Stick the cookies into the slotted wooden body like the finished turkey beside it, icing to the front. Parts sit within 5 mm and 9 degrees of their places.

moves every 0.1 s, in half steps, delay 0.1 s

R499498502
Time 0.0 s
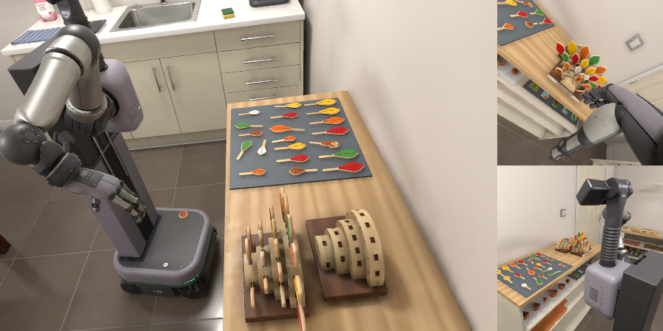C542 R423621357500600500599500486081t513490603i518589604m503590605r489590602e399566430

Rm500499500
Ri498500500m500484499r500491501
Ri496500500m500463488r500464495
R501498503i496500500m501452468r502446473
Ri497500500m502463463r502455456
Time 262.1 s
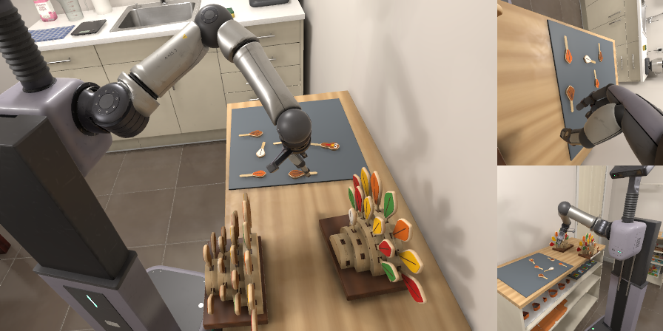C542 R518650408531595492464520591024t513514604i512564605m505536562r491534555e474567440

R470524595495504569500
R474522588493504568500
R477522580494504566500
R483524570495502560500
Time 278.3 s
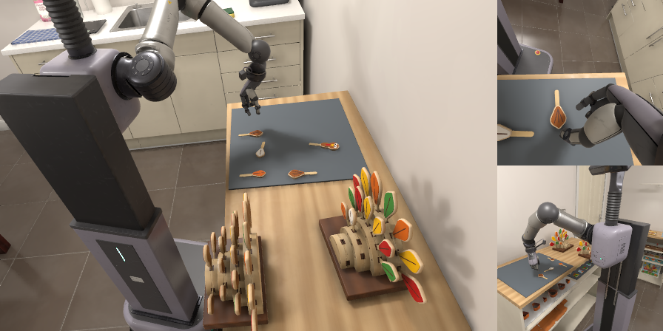C542 R486657493513588454436543564024t513514605i513564605m505536562r491534555e440565506

R458502633505518538500
R460500632504520540500
R462498633505520543500
R467498633506522546500
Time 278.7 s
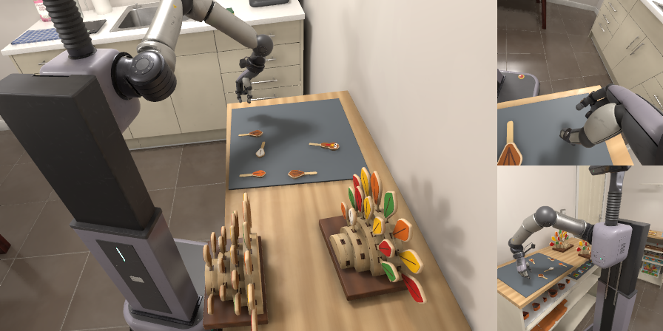C542 R479657515489589456436527571024t513514605i513564605m505536562r491534555e444569507

R468496634507524548500
R474498632507524548500
R479502622506522546500
R486510605505520538500
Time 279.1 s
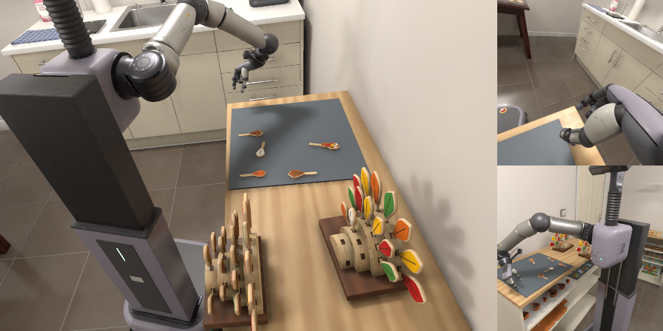C542 R474657536461584461440509579024t513514605i513564605m505536562r491534555e454579507

R488520577504514527500
R491528549504510515500
R495524524
hold
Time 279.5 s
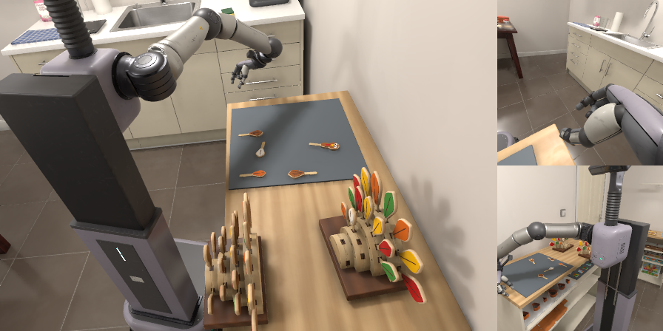C542 R472661547449578465444501583024t513514605i513564605m505536562r491534555e459589506

hold
hold
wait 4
R497498496
hold
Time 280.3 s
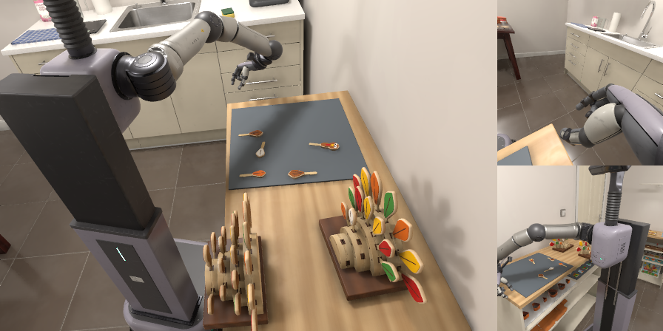C542 R472662547449579466445500584024t513514605i513564605m505536562r491534555e460589506

hold
hold
B499500500
B492499497
B479497491
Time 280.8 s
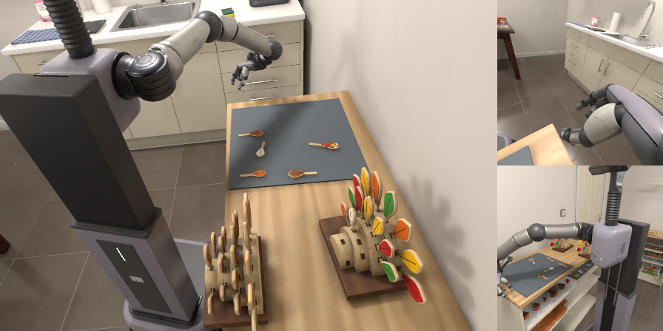C542 R472662547449579466445500584024t513514605i513564605m505536562r491534555e460589505

B463495485
B451494480
B443494477
B440493475
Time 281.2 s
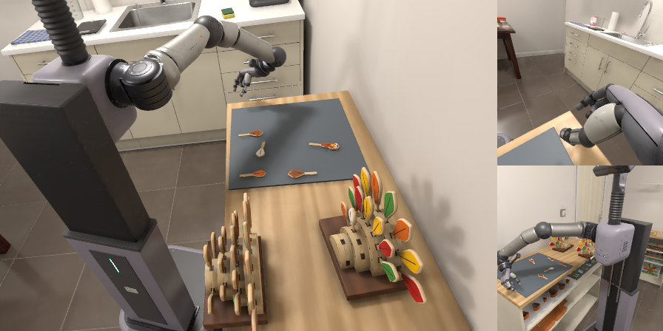C542 R476661526447579468449500586024t513514605i513564605m505536562r491534555e461589483

B441493476
B447494478
B458495482
B471497488
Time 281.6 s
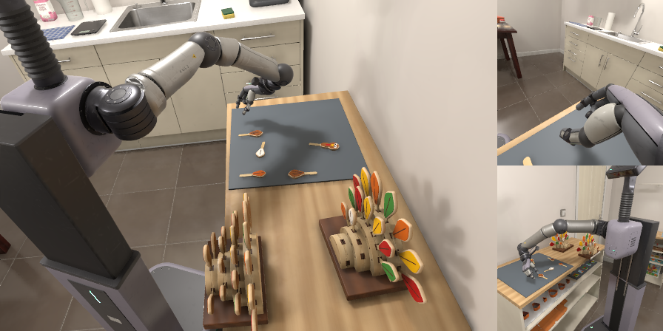C542 R478661496445579472455500589024t513514605i513564605m505536562r491534555e461589455

B486498494
B492497496
B486491492
B471484486
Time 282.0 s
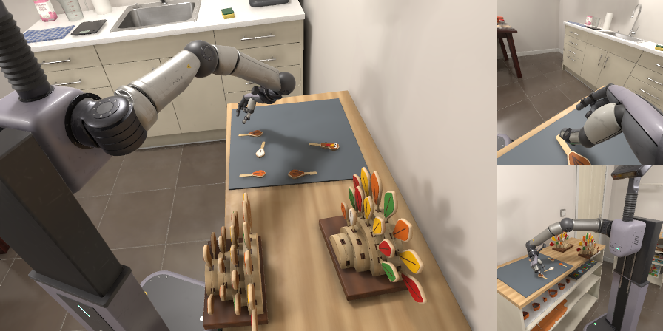C542 R479662488445579473457501590024t513514605i513564605m505536562r491534555e462589447

B458478481
B450474477
B447473475
B448473476
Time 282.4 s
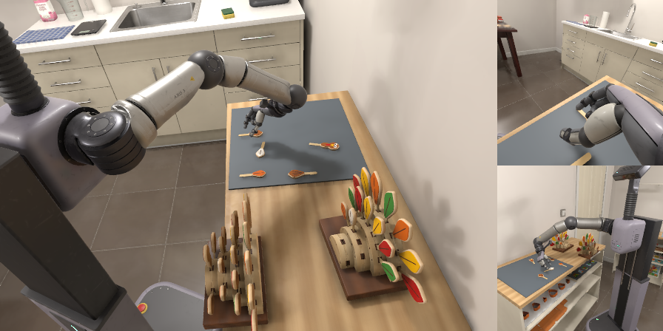C542 R487661461443579477462500593024t513514605i513564605m505536562r491534555e467589420

B453476479
B462480482
B474486487
B488493494
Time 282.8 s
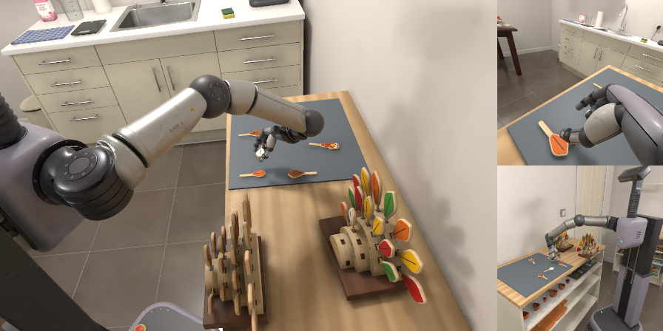C542 R493661433442579480468500595024t513514605i513564605m505536562r491534555e470589397

hold
hold
hold
hold
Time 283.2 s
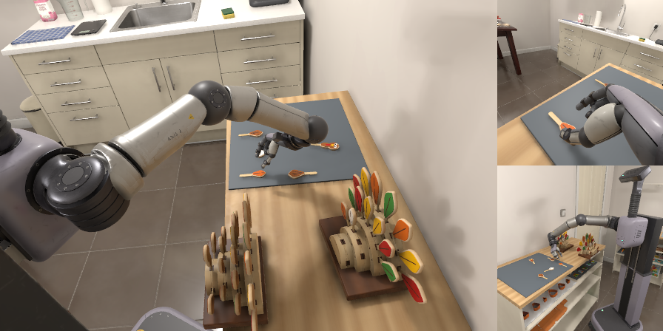C542 R493662433442579480468500595024t513514605i513564605m505536562r491534555e470589396

hold
hold
hold
R495534502
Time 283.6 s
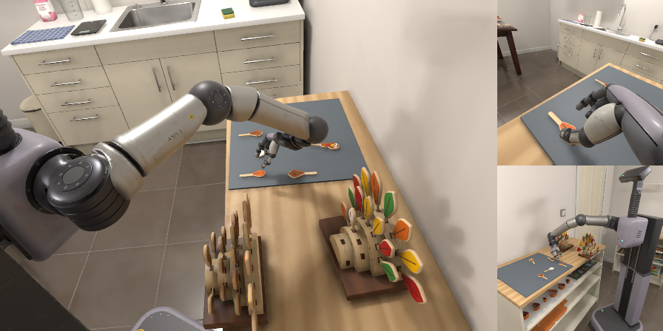C542 R493661432442579480468500595024t513514605i513564605m505536562r491534555e471589396

R494564504
R493574501
R495560502
R497540501
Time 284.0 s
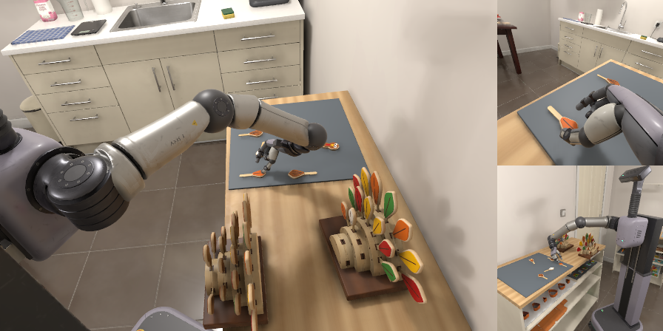C542 R493670432441579480468500595024t513514605i513564605m505536562r491534555e472597395

R497524501
R498514499
hold
hold
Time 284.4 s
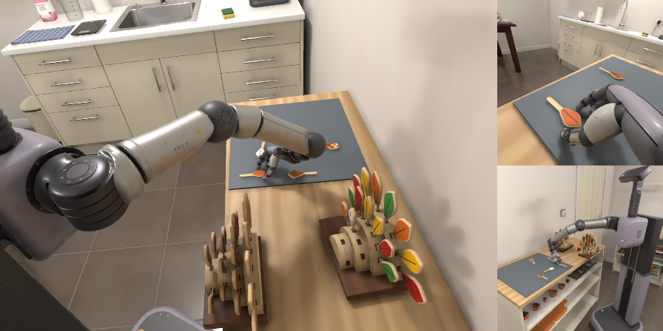C542 R493675432442579480468500595024t513514605i513564605m505536562r491534555e472601394

hold
Rt499504500i500496500
Rt499505500i500495500
Ri500495500
Rt500505500i500495500
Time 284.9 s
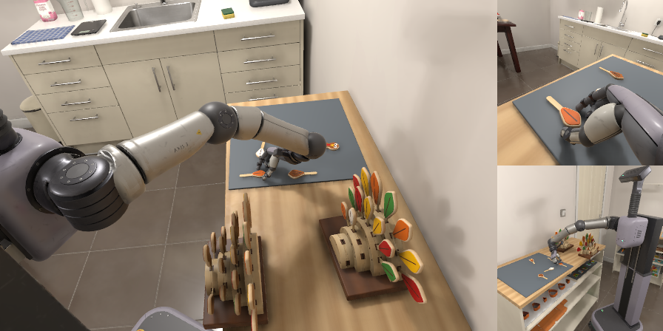C542 R493675432442579480468500595019t513517605i513561605m505536562r491534555e472601394

Rt500505500i500495500
Ri500494500
Rt499502499i500497499
Rt500506498i501493498m500500499r500500499
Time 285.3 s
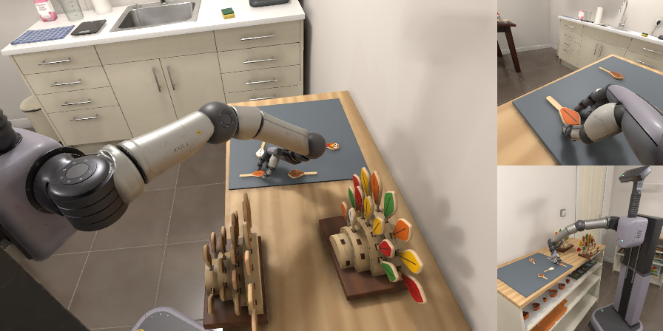C542 R493675432442579480468500595015t513519605i513558606m505536562r491534555e472601394

Rt500511497i501489497m500500497r500500497
Rt500508498i501493498
Rt500504499i500496499m500500497
Rm500500497r500500498
Rr500500498
Rm500500498
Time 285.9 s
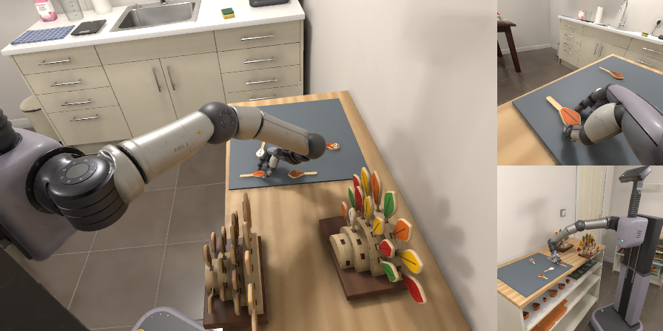C542 R493675432442579480468500595015t513520604i513557605m505537557r491534551e472601394

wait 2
R496494500
R496486500
R497474501
R498464499
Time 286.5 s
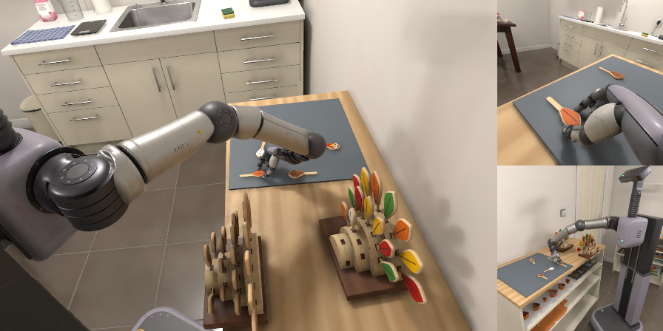C542 R493674432442579480468500595015t513520604i513558605m505537557r491534551e472599395

R498452499
R496444498
R496428494501502498500
R498412486503502495500
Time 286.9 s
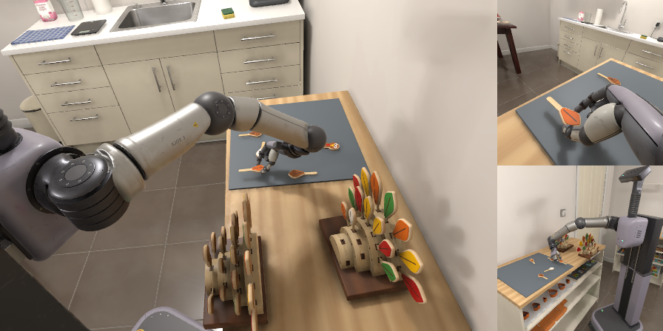C542 R493667432442579480468500595015t513520604i513558605m505537557r491534551e471592396

R497394465507506486500
R497382443514510476500t500505499r500501499
R496378419520514465500t500507499i501494499m500501499
R497382404523518458500t500508499i501493499m500501498r500501498
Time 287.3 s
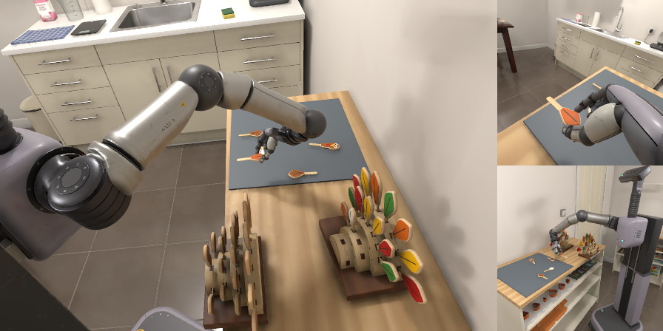C542 R493651427448584487472498596015t513520604i513558605m505537557r491535550e464571396

R498392389525518454500t500509498i501492498
R499402381525518454500t500509498i501490498m500500498r500501498
R502414376524518456500t501510498i502489497m500500498r500501498
R505422370524518456500
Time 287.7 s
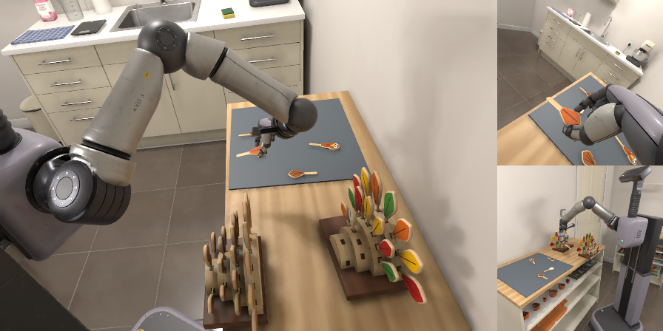C542 R494634410470595504481490598014t513521604i513557605m505537554r491536548e454551389

R508430368523518458500t501511497
R510438364523518458500
R514446361523518458500
R516454360523518458500
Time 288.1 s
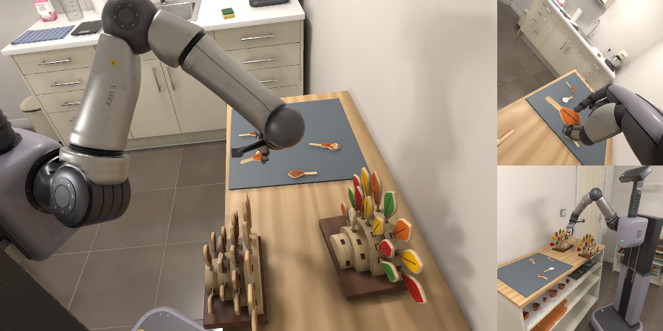C542 R496623389495598519488480597014t513521604i514557605m505538553r491536547e450539378

R522464359523518458500
R526472359524518456500e540482417
R532482360523518454500e555496418
R538492362523520454500e573516422
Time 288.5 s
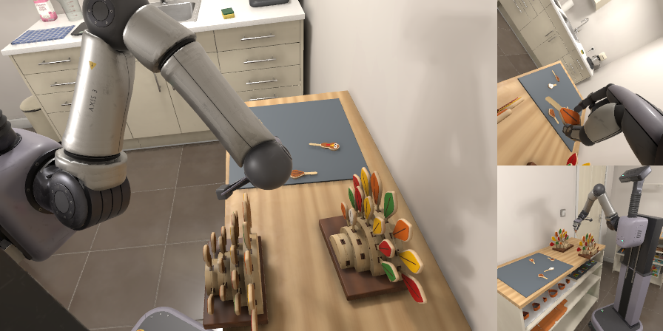C542 R501617367520593532491469595014t513521604i514557605m505538553r491536547e455535364

R549506366524520452500e582526403
R557520370525522450500e587538380
R566540381528522449500e587554362
R573556395528522449500t502509498i500491498e593578372
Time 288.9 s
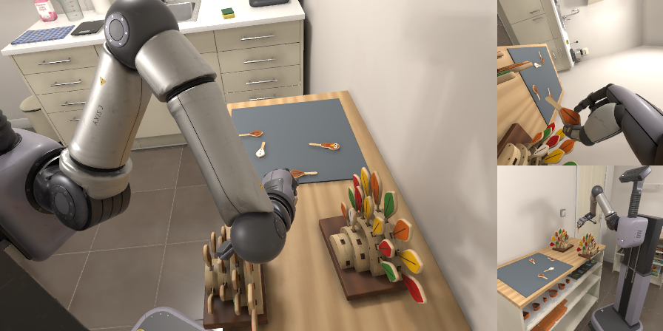C542 R510617346547578541492458590014t513521604i514557605m505538553r491536547e468540346

R582574416525520454500t502510498i500490498e590598384
R590588438520518461500t502511498e580610399
R593598462514514471500t501511498e571618426
R592602481509508482500t500511498i502489497
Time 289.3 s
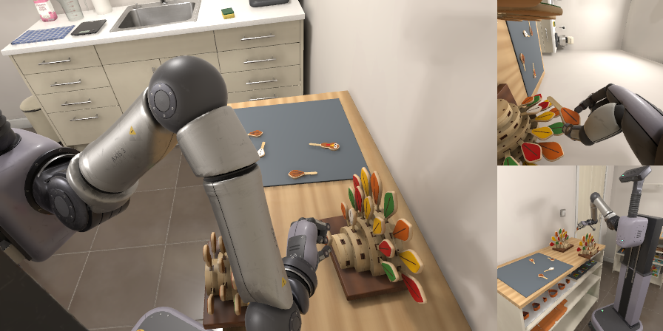C542 R525628332569558544489448585014t514521604i512557605m505538553r491536547e482556329

R585598500504506491500
R577590512e535592475
R563574518
R549560518
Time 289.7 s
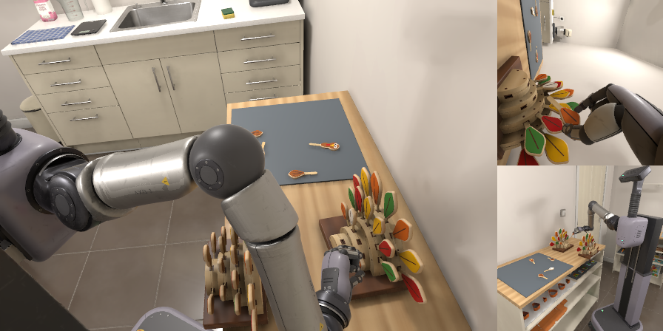C542 R539644331573552544488446583014t514521604i513557605m505538553r491536547e488572323

R537544516
R525530513
R514516507t500508498i501493498
Rt499505499i500496499m500500501
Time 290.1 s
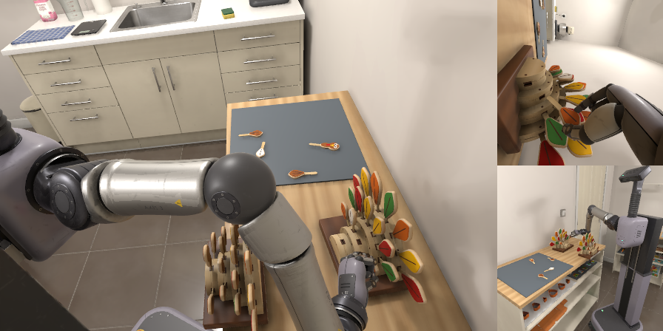C542 R545652333573552544489446583014t514521604i513557605m505538553r491536547e489578321

R501502503m500500502r500499501
Ri501495499r500499502
Rm500500502
hold
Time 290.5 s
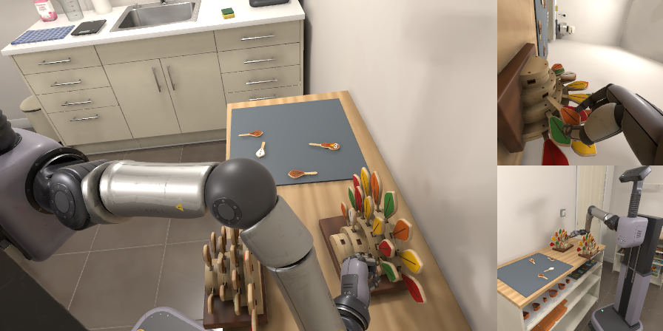C542 R545652333573552544489446583015t513520604i512558605m505537555r491535548e489578321

hold
hold
R497498505
hold
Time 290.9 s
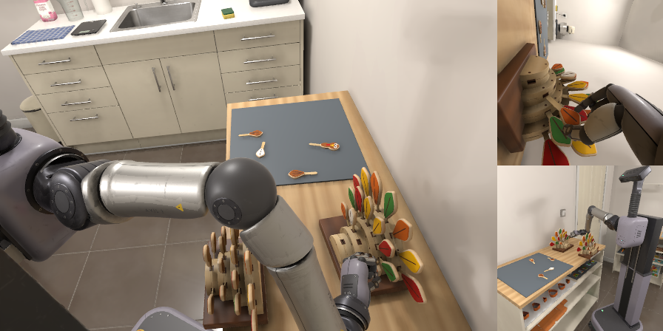C542 R545652334573552543489446583015t513520604i513558605m505537556r491535549e489578321

hold
hold
hold
R500502504
R500504509499498497500
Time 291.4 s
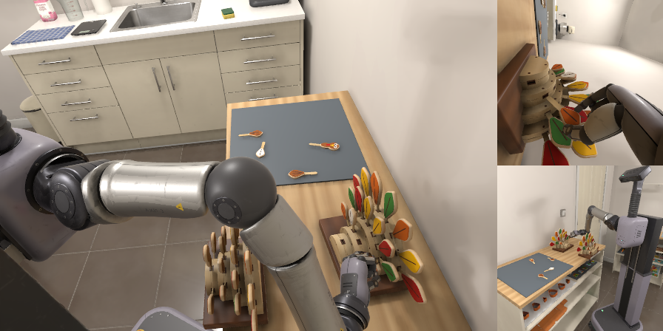C542 R545652334573552544489446583015t513520604i513558605m505537556r491535549e489578321

R499508511
R497508510
R498504508500500500500
R497502505
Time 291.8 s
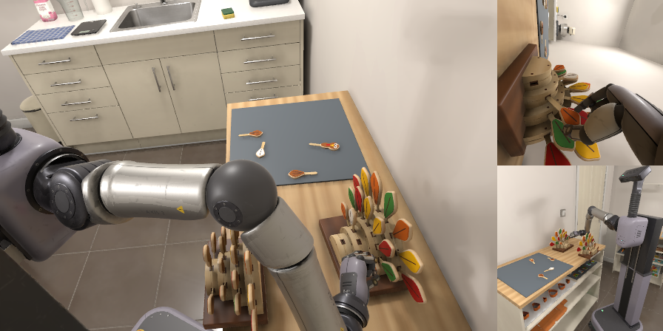C542 R545654335574552544488446583015t513520604i513558605m505537556r491535549e490579321

hold
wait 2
R498504508
R496508516
R496514521
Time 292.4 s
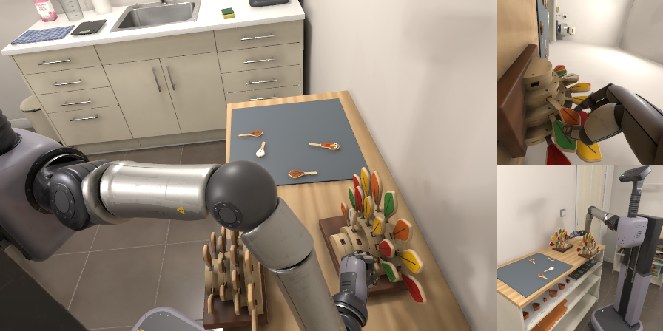C542 R545654336574552544488446583015t513520604i513558605m505537556r491535549e490579321

R495514522
R495512518
R496508512t501504499i500496499r500500501
R497506505t500501500i500499500r500500501
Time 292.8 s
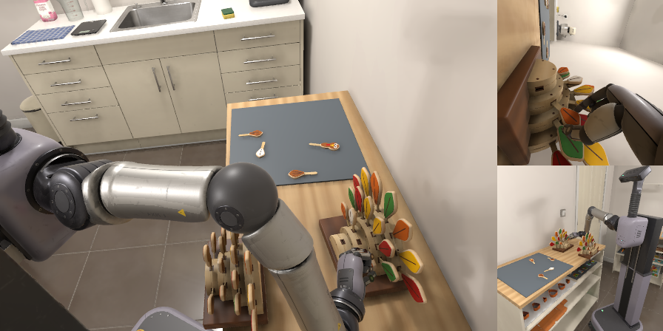C542 R545657339574552544488446583015t513520604i513558605m505537556r491535549e490580321

R497504501t500499500i500501500r500500499
Rt500498500i500502500r500500499
Rt500497500i500503500
Rt500496500i500504500
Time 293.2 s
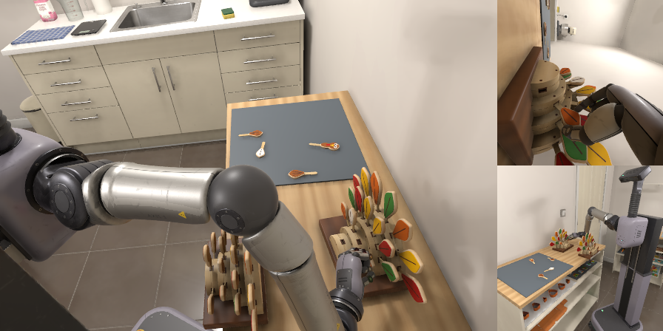C542 R545658339574552544488446583017t513519605i513560605m505537556r491535549e490581320

Rt500495500i500504500m500499503r500499503
Ri500503500m500499504r500499504
Rt500498500i500502500m500500505r500499505
Rm500500504r500500504
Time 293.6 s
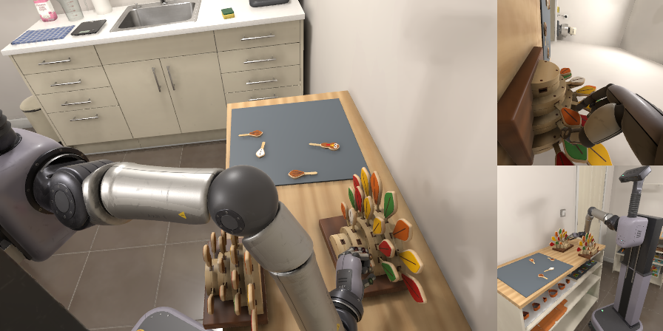C542 R545658339574552544488446583024t513514605i513564605m505536559r491534552e490581320

hold
R498496499
R496492496
R489488490
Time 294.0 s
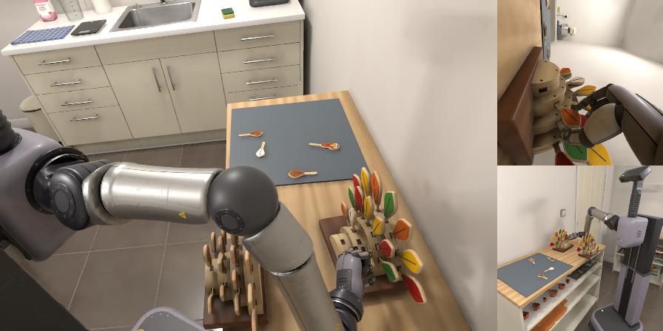C542 R545657339574552544488446583024t513514605i513565605m505537562r491534555e490580320

R482484487
R480468490
R483450498
R486426515
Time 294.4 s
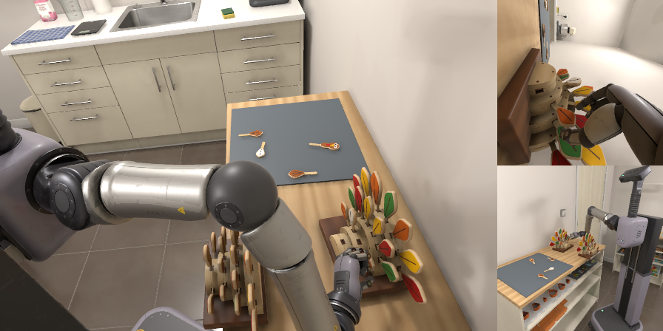C542 R542654337574552544488446583024t513514605i513565605m505537562r491534555e490577322

R487408534502502501500t500501500
R490400560505510507500
R494402582510520516500e467402575
R502414599516530526500e459406582
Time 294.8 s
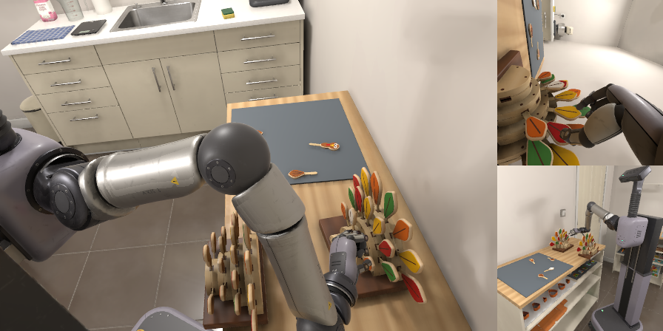C542 R541640343574553542492445583024t513514605i513565605m505537562r491534555e486563332

R506428608521538533500e455418594
R510446615524544537500e451428585
R509460616526546538500
R506474622526548538500
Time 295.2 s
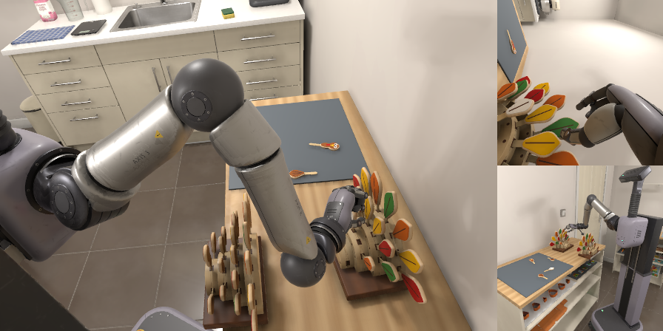C542 R542629360572561533519437575024t513514605i513565605m505537562r491534555e479550346

R504482625525548539500
R502492631525546539500
R498502633527546540500
R494512636525546539500
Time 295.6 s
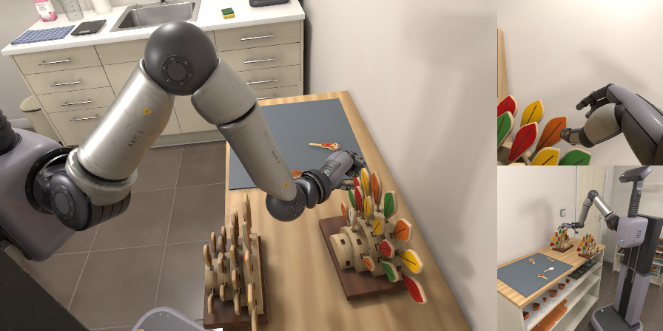C542 R544627379565572525551435556024t513514605i513565605m505537562r491534555e472544354

R492520637525548539500
R488528635525548539500
R484534635525546539500
R481540631526546538500
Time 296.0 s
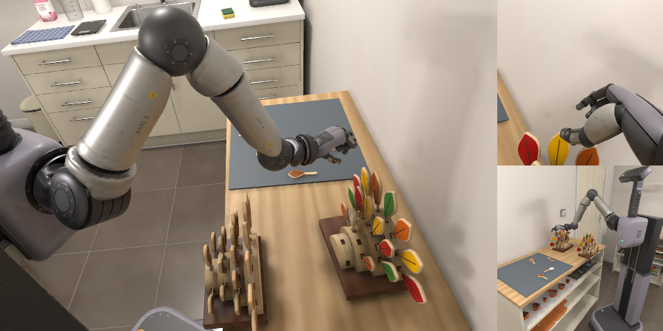C542 R543631401554582520576443531024t513514605i513565605m505537562r491534555e467545369

R480544629526546538500
R477550627528548539500e456556610
R473552625527548540500e462564597
R470556622527548540500e480566575
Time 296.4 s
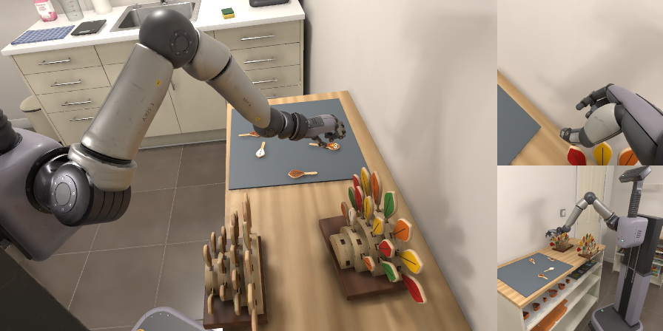C542 R540638421541589519591458502024t513514605i513565605m505537562r491534555e461554387

R468558616528546539500e510570547
R464560607529546539500e534572526
R465562597527546540500e544580515
R468562582524542537500
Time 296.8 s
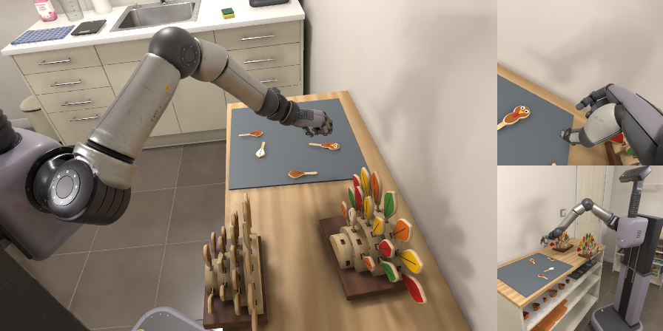C542 R534648441527593524594480473024t513514605i513565605m505537562r491534555e464565393

R471562571518536531500
R479556550512524520500
R487548531508514511500
R493530514
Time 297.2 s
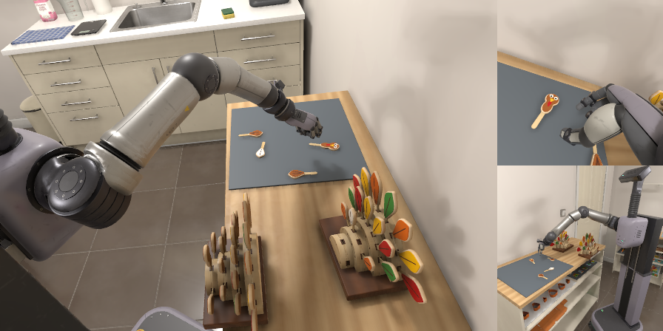C542 R530658452517594529589498455024t513514605i513565605m505537562r491534555e467578396

R495514506
hold
hold
hold
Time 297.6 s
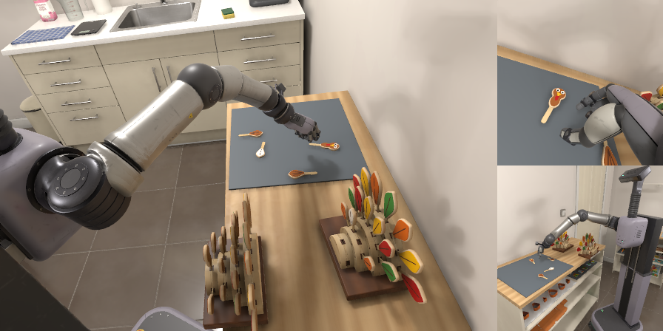C542 R530661454516594530588500453024t513514605i513565605m505537562r491534555e467581397

R498498499
B496499505
B485496518
B470492536
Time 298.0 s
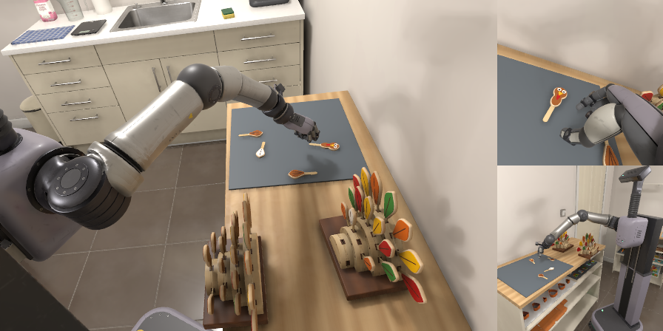C542 R527662455515594530589500455023t513514605i513565605m505537562r491534555e466580396

R495492493500500500500 B457488551
R494492490 B449485560
B448484562
B453486556
